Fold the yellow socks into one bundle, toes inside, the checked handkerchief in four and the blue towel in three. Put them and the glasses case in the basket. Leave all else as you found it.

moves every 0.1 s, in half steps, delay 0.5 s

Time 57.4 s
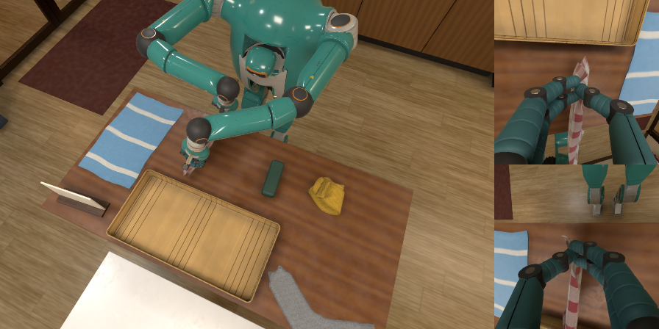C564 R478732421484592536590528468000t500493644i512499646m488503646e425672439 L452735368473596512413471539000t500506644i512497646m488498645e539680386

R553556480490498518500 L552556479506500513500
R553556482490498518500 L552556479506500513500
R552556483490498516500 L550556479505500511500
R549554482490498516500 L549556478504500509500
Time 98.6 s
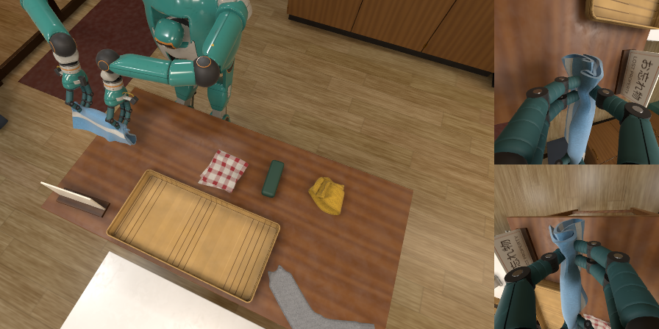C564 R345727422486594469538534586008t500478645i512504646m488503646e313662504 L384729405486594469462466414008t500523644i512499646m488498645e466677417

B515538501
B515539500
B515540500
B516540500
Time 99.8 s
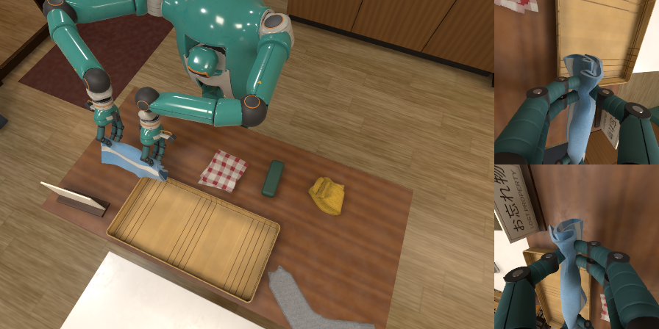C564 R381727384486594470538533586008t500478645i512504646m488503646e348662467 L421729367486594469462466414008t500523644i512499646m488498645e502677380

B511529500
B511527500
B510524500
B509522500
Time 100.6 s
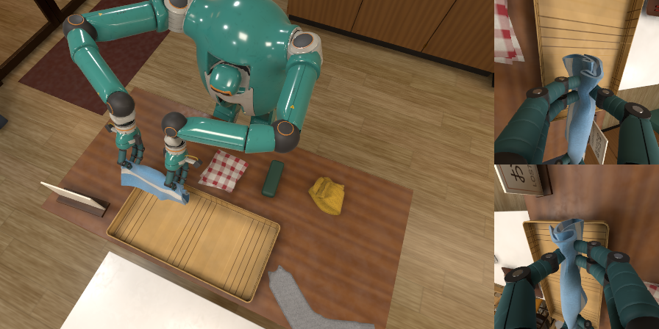C564 R402727363486594469538534586008t500478645i512504646m488503646e370662444 L442729345486594469462466414008t500523644i512499646m488498645e523677358

B502506500
hold
hold
hold
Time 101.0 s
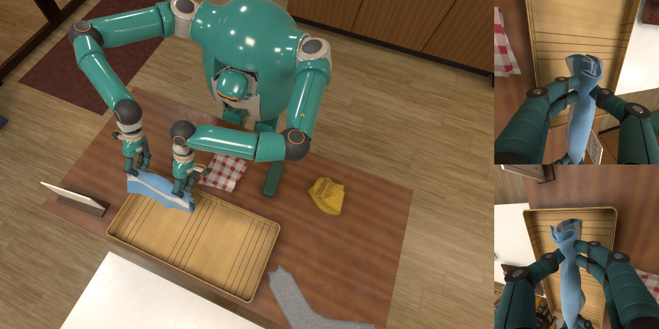C564 R408727356486594469538533586008t500478645i512504646m488503646e376662437 L448729339486594469463466414008t500523644i512499646m488498645e530677351

hold
hold
hold
hold
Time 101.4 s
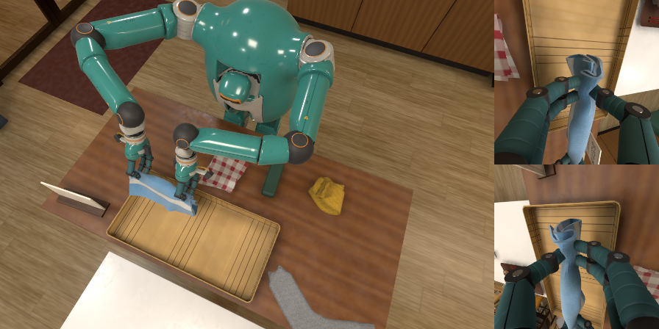C564 R410727355486594469538533586008t500478645i512504646m488503646e378662435 L449729338486594469463466414008t500523644i512499646m488498645e532677349

hold
hold
hold
hold
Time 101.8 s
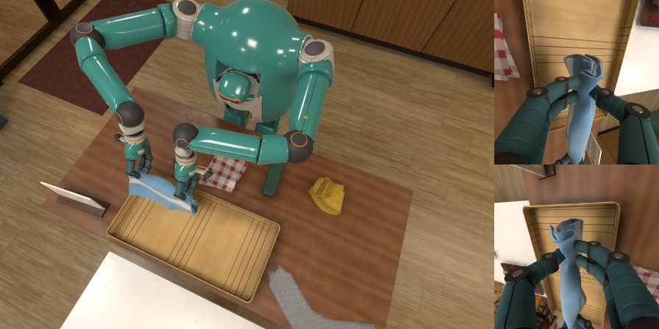C564 R410727355486594469538533586008t500478645i512504646m488503646e378662435 L449729338487594469463466414008t500523644i512499646m488498645e532677349

hold
hold
R488502474496500502500 L489502476496500502500
R474504448493500503500 L477504449493500503500
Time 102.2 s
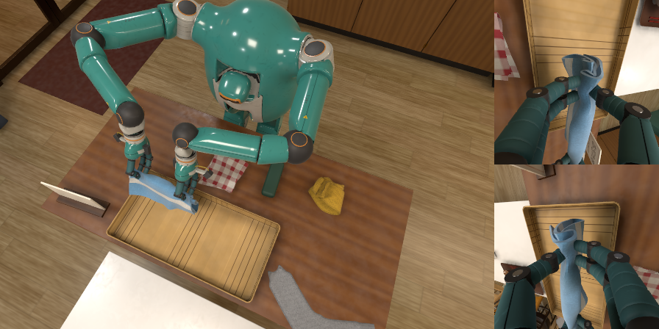C564 R410727355486594469538533586008t500478645i512504646m488503646e378662435 L449729338487594469463466414008t500523644i512499646m488498645e532677349

R464508424489500505500 L464506426489500505500
R456508408485500507500 L458504412485502507500
R454508402484500507500 L455504406485502507500
R453506401482500508500 L454504404484502507500
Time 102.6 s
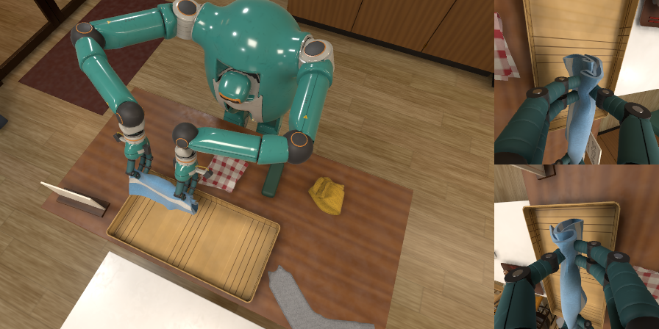C564 R409727354486594469538534586008t500478645i512504646m488503646e378662435 L449729337486594469463466414008t500523644i512499646m488498645e532677349

R451508401482500508500e538522452 L454508407484502507500
R453518405484502507500e542526452 L455516411484502507500
R464542424489502505500 L465542428
R476572452m500479488 L475570450i500520489
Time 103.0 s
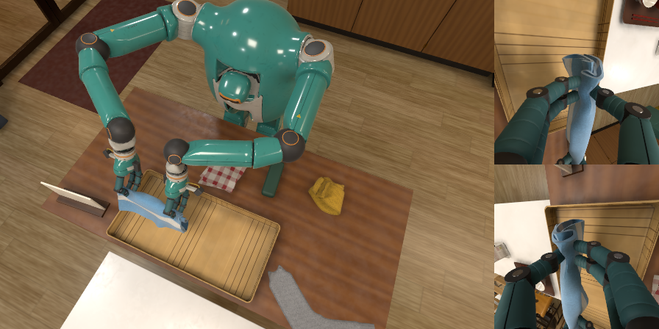C564 R401728337483591462537542583008t500478645i512503646m488503646e382666429 L441731321483591461463458417008t500524644i512500646m488498645e527678351

R492578488504500498500 L492578486505500498500
R509576520515500493500 L506576519515500493500
R518568540522500490500 L517566538521500493500
R522562549524500489500 L522562549525500491500
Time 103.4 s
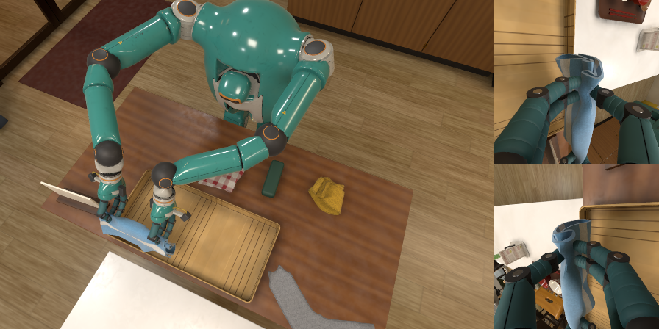C564 R391731317479586453535552578008t500477645i512503645m488502646e390671419 L431734302479586453465448422007t500524644i512500645m488498645e515680356

R521552547524500489500 L521554547524500489500
R520546544524500489500 L520550544524500489500
R518542540522500490500 L515542539524500489500i500521488
R516540536522500490500 L516538535522500490500
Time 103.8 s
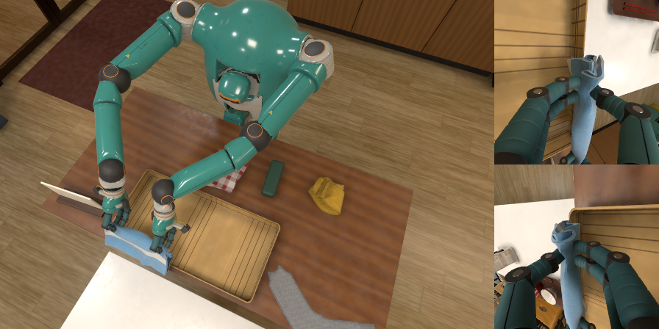C564 R391747316481589459537545581008t500478645i512503645m488502646e395681414 L431750301482589459463455419007t500524644i512500646m488498645e505687363

R513532529518500492500 L511530530518500492500m500519489e457504541
R510524522513500494500 L511524524513500494500e453500547
R503512512507500497500m500477487 L507514516507500497500e467496535
Le488498512
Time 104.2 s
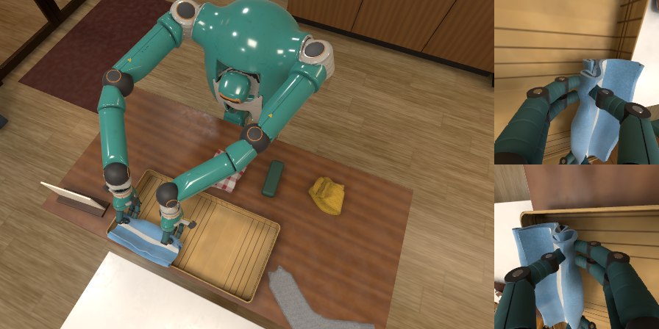C564 R395759326489596475540527588008t500478645i512504646m488503647e396686414 L435761311489596475460473412008t500523644i512499646m488498646e505692365

R503502501
hold
hold
R499500503 Le513504485
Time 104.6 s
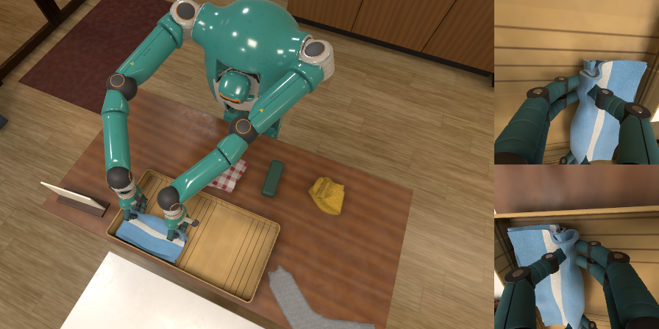C564 R398765332494599486541515590008t500479644i512504647m488504647e398690413 L438768317494599487459485410008t500522644i512498647m488497646e496693373

R502500504t500526489i500480489m500478488 Lt500475490e527508472
R502500504t500522492i500486492m500485491 L503500501t500479493i500514491m500512492
R502500505t500511498i500501498m500501497 L502500504t500489499i500497498m500497498
R501500506t500503501i500512500m500512499 L504500505t500496501i500486499m500487500
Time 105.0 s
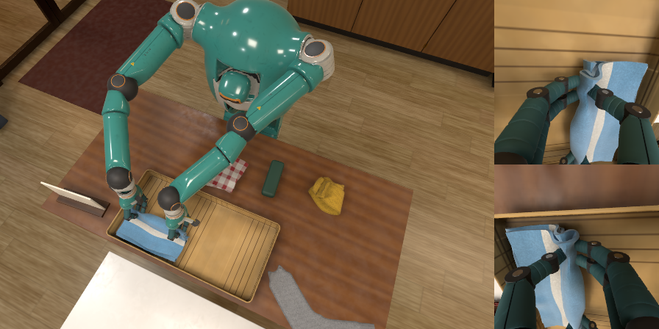C564 R398765332494599487541514590008t500479644i512504647m488504647e398690413 L438768317494599487459486410008t500522644i512498647m488497646e495693375

R501500506i500511499m500512499 L503498507t500497502i500485500m500487500
R502500505t500497501i500514499m500514499 L502498505t500502501i500484499m500486499
R504500505t500499500i500509499 L502500505i500488499m500490499
R503500507t500493500i500512499m500513498 Lt500507500i500490499m500488499
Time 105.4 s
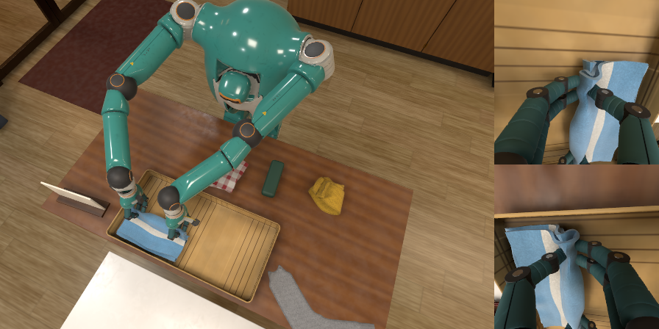C564 R399765333494599487541514590009t500479644i512506647m488505647e397690413 L438768318494599487459486410008t500522644i512497647m488496646e499694370

R502498505t500495500i500504500m500504500e496490502 L502500504t500504500i500497500m500496500
R502498504t500492500i500505501m500505501e498490501 L502498505t500507500i500496501m500495501
R502492504i500503501m500502501 L502494505i500497501
R502474505t500495499i500503500m500503500 L502472505t500505499i500496500m500497500
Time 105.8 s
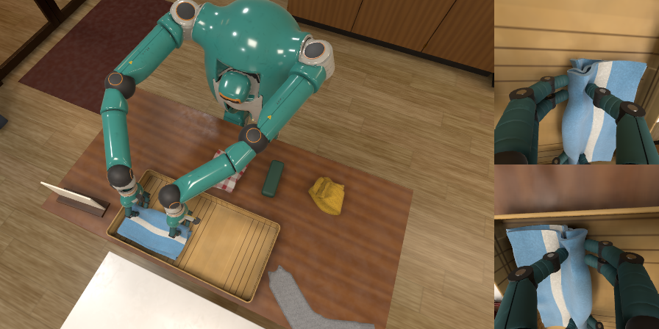C564 R399765334494599487541514590023t500479646i512520646m488520647e396690414 L439767319494599487459486410024t500521646i512480647m488480646e504695366

R502446505t500497500i500503500m500503500 L502446505t500504500i500497500
R509434509t500498500 L509434509m500498500
R521440517502500499500i500501500m500501500 L517440519t500501500m500499500
R546452530504502498500 L534454535504500498500
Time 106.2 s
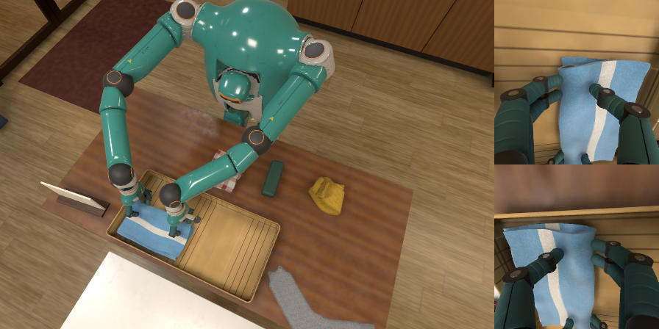C564 R399765335494599487541514590038t500472646i512527647m488528647e395688415 L439767320494599488459486410037t500527646i512473646m488472646e506696365

R573464544505502498500t500501500i500499500m500499500 L551466549505502498500t500499500i500501500
R588478554507502497500t500505499i500497499m500497499e491474509 L563482557505502498500t500495499i500503500m500503500e580496464
R592488557507502497500t500502500i500498500m500497500e496478502 L567490560505502498500t500498500i500502500m500502500e576498470
R593492559507502497500t500505499i500496499m500496499 L568494564507504497500t500495499i500504499m500504499e572504479
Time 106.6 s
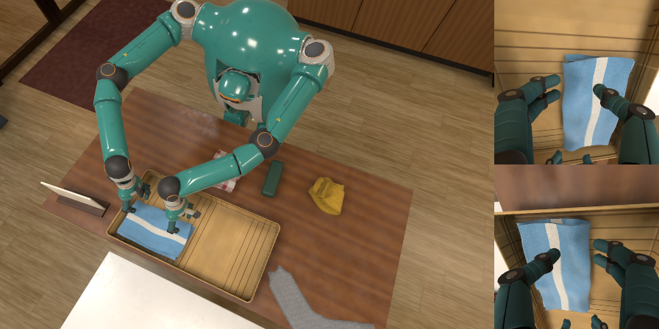C564 R401754337494599487541515590044t500469646i512530647m488531647e392683417 L441756322494599487459486410045t500532646i512470647m488470646e511692360

R593494559507502497500t500501500i500499500m500498500 L568496564509504496500t500499500i500501500m500502500e567508483
R594490556507502497500t500504500i500498500m500498500 L566494564507502497500t500497500i500503500m500502500
R594494558507502497500t500500501 L566496564507502497500t500500501i500501501
R594492558507504497500t500503500i500498500m500498500 L567492562507502497500t500496500i500503500m500502500
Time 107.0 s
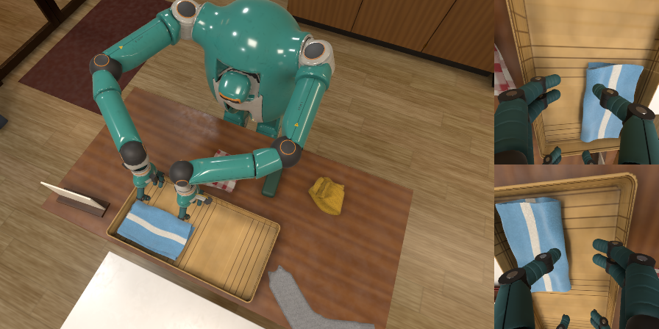C564 R417747347495599490542511590041t500471645i512529646m488529646e389677420 L452750332495599490458489410041t500529645i512471647m488471646e527690352

R593494559507504497500t500499500 L566494563506502495500t500499500i500501500
R590500563507502497500t500503499 L563502566506502495500
R583506568505502498500t500499500e526502480 L561510571507502497500t500501500
R571520575e519508485 L555524578505502498500
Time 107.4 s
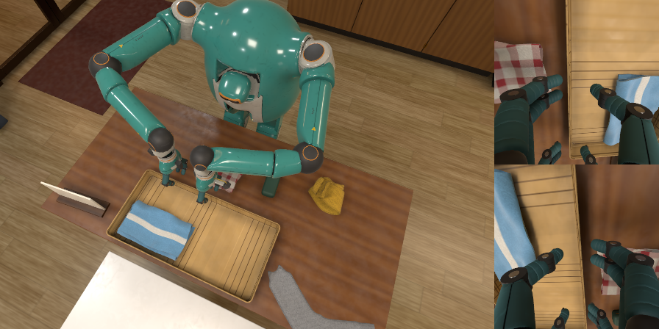C564 R437746359497600495544506590036t500474645i512527646m488527646e390674418 L466748346497600494456493411036t500527645i512474646m488473646e542691348

R559532583e515518489 L551536584
R547546589504500498500e511530491 L545546589
R541546585 L539546586
R532540571 L530540570
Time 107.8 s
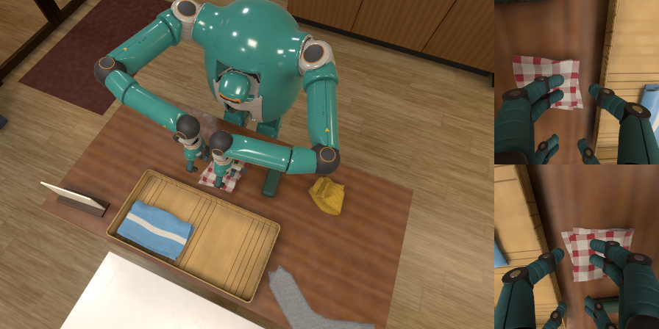C564 R457745373499600499546502589033t500475645i512525646m488525646e395675414 L481747360499600498454498411033t500525645i512475647m488475646e554692347

R523528551 L523530551
R512516527 L512516527
hold
hold
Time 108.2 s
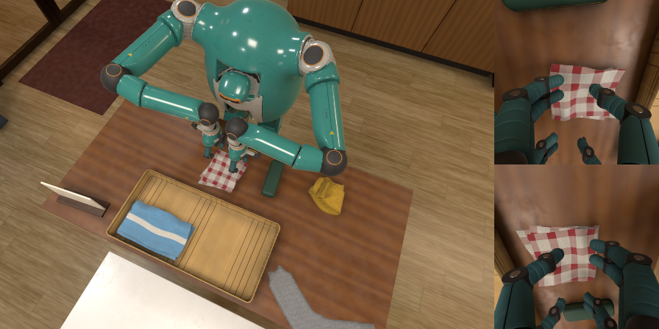C564 R469753390499600500547500588034t500474645i512525646m488525646e399678411 L492755378500600500454500411034t500526645i512475647m488475646e561697349

hold
hold
R498504496 L499504498
R493524479 L491526491
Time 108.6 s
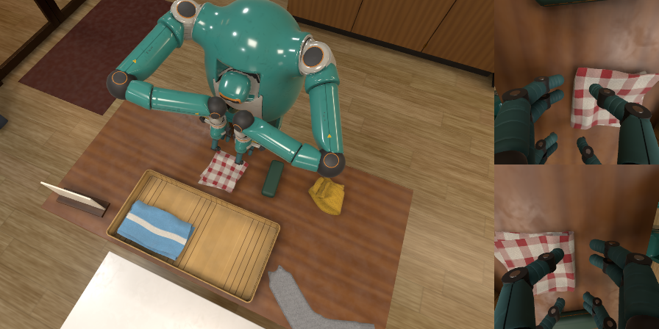C564 R473758400500600500547500588034t500474645i512525646m488525646e401683409 L496760387500600500454500411034t500526645i512475647m488475646e561704350

R489544466500502500500 L486546484500502500500
R492544473 L490546487501504502500
R497532488497502499500 L497534493
R500520500 L499520498
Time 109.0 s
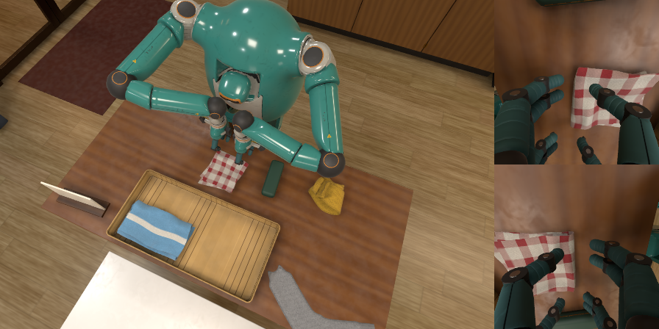C564 R473758399500600500547500588034t500474645i512525646m488525646e401683410 L496760387500600500454500411034t500526645i512475647m488475646e561703350

R501512502 L501510502
R500506500500500500500 L500506500
R500506500 L500506500
R500506500 L500508500
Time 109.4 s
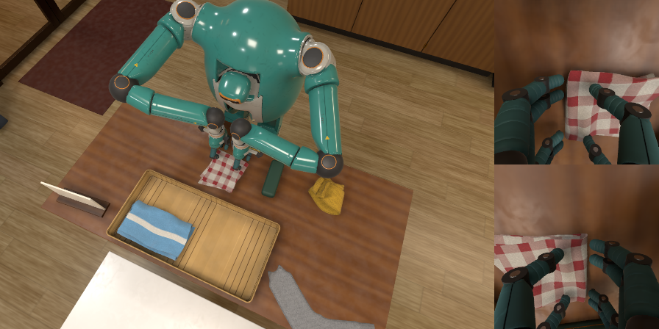C564 R471766394500600500547500588034t500474645i512525646m488525646e401688410 L494768385500600500452500412034t500526645i512475647m488475646e561707352

R500506500
R500506500 Lm500500501
R500506500t500504500i500497500m500497500 L500506500t500497501i500504501m500503501
R499506498i500496500m500496500 L499506498t500496500i500504500m500504500
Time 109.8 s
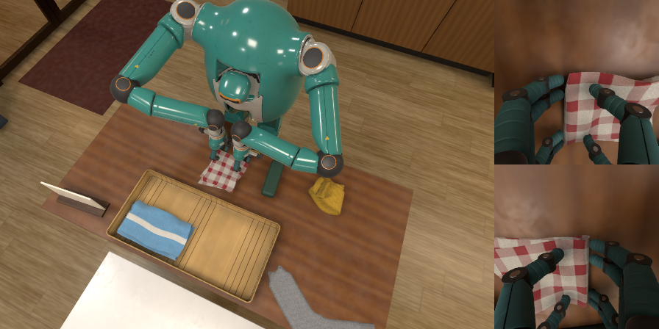C564 R471768394500600500548500588034t500474645i512525646m488525646e401690410 L494771385500600500452500412034t500526645i512475646m488475646e562709352

R497506497 L498506495i500505500m500504500
R496506495t500504501i500496501m500496501 L497506493t500495500i500506500m500505500
R496504495i500496501m500496501 L498504495t500496500m500504500
R496504495t500503500i500496500m500496500 L498504495t500496500i500505500m500504500
R498506495t500504501i500494500m500494500 L498506495t500496500i500505500m500505500
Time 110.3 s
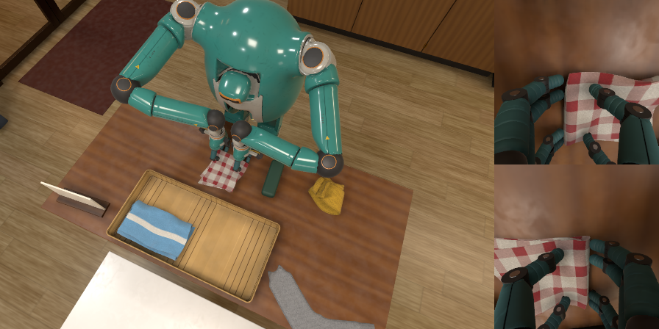C564 R471769394500600499548501588033t500474645i512525646m488525646e402690410 L494771385499600500452500412033t500526645i512475646m488475646e562709352

R498506495t500504501i500494500m500494500 L497504493t500496500i500505500
R496504495t500503501 L497504493t500496500i500505500m500505500
R496506495t500504500i500494499m500494499 L497506493t500496500i500505500m500505500
R496506495t500505500i500493499m500493499 L499504492t500496501i500506500m500505500
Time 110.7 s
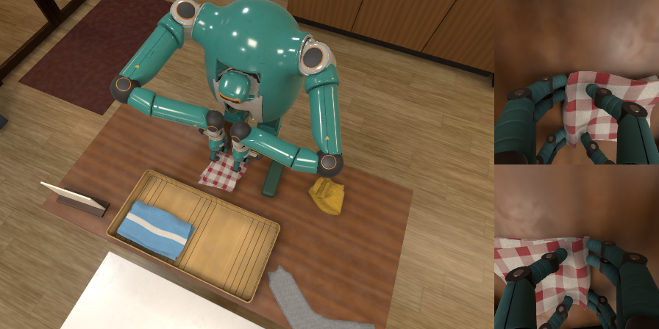C564 R471769393500600499548501588024t500479645i512521647m488520647e401690410 L493771384499600500452500412024t500521645i512480647m488479646e562708352

R496506495t500505500i500493499 L499504492t500496501m500505500
R496506495m500494500 L499506492t500496501i500506500m500505500
R497506497t500499501i500494500m500494500 L498506495t500495500i500507499m500506500
Rt500498500i500494499m500494499 Lt500495500i500507499m500506500
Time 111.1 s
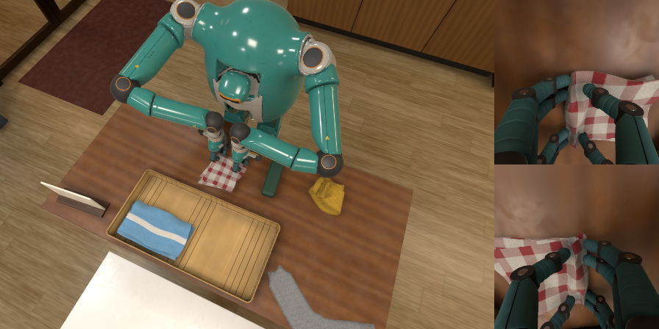C564 R470769392500600499548501588015t500483646i512516647m488515647e401690411 L492771383499600500452500412016t500517645i512485647m488482647e562708352

Ri500493499m500493499 L501506497t500496500i500508499m500507500
R497506497i500492499m500492499 Lt500500499i500508499m500507499
L501506497t500500499i500508499m500508499
Ri500492499m500493499 Li500508498m500509498
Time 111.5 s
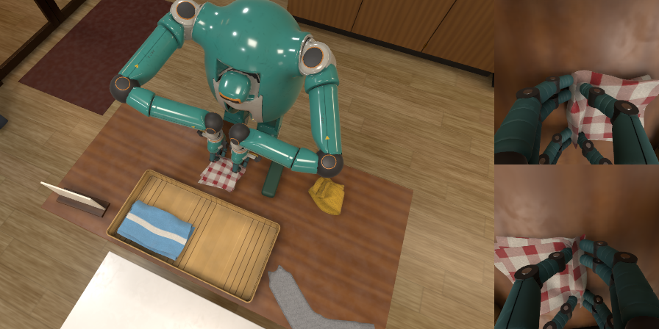C564 R470769391500600499548501588006t500488645i512512647m488511647e401690411 L492770382499600500452500412008t500512646i512488648m488486647e562708352

Rt500505498i500493497m500494497 L500506496499500498500
Rt500516493i500486493m500486493 Lt500498499m500508498
Rt500526487i500479488m500479488 Lt500488495i500511495m500511495
R497504499t500527485i500477486m500478487 Lt500478489i500518490m500518491
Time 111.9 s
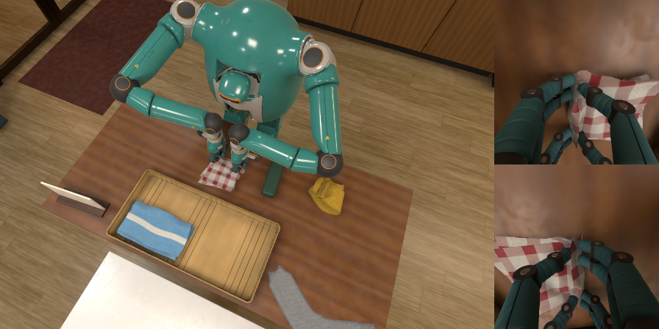C564 R470769391500600499548500588005t500486645i512508648m488507648e401690411 L492770382499600500452500412004t500511646i512492648m488489648e562708352

Ri500477487 Lt500470483i500524486m500523487
hold
hold
hold
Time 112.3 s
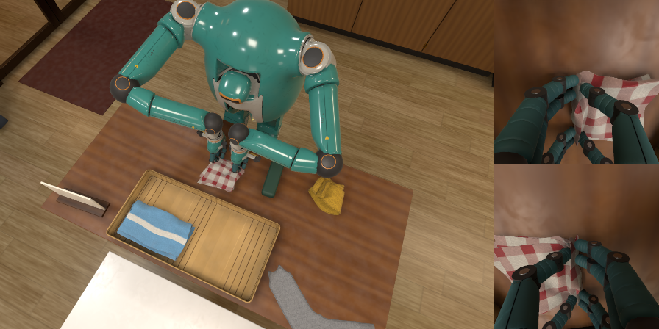C564 R470769391500600499548500588001t500486645i512505648m488504647e401690411 L492770382499600500452500412003t500514646i512495648m488493648e561708352

R494482492 L499484492t500473484
R492460486 L493464485
R490448483t500525486 L490454483
R491452484 L492456486
R496470491 L495472494
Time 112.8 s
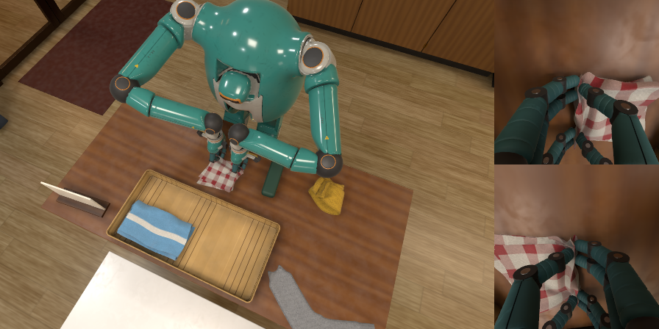C564 R470769391500600499548500588000t500488644i512505647m488504647e401690411 L492770381500600500452500412000t500511645i512496647m488495647e561708352

R498490496
L500500500
hold
hold
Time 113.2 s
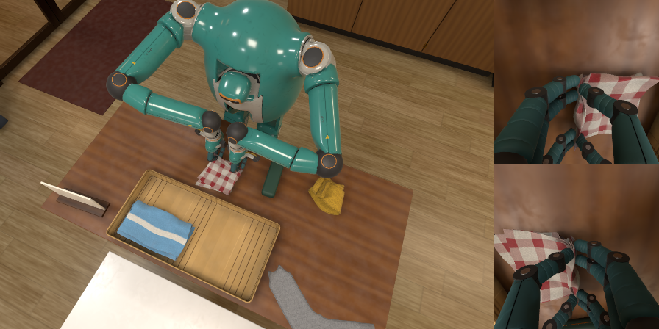C564 R468762388500600499548500588000t500488644i512505647m488504647e400685411 L490764379500600500452500412000t500511645i512496647m488496647e560704351

hold
hold
hold
hold
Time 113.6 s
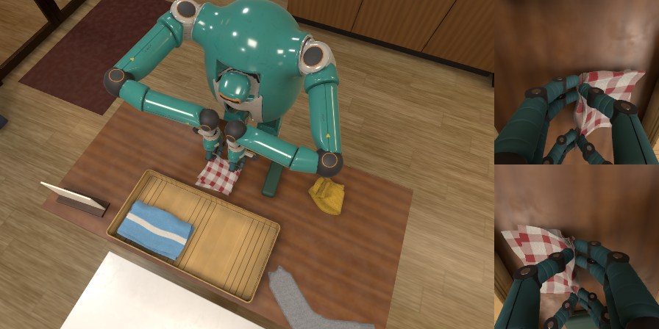C564 R468758387500600500548500588000t500488644i512505647m488504647e399682411 L490760378500600500452500412000t500511645i512496647m488496647e559702350

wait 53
R494478487498500501500 L494478487496500502500
R486454473495500504500 L486454473495500502500
R479432459492500506500 L478432462491500504500
R476422452490500507500 L474420457489500505500
R472414449490500507500 L471412451487500506500
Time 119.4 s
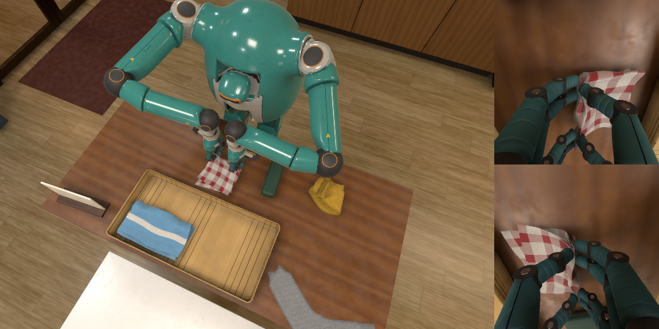C564 R468758387500600500548500588000t500488644i512504647m488504647e399682411 L490761378500600500452500412000t500511645i512496647m488496647e560702350

R473414446490500507500 L472414449489500505500
R475422439487500506500 L475420441487500506500
R476434427487500506500e511456500 L477430429485500507500
R477450416486498508500 L479446420485498507500
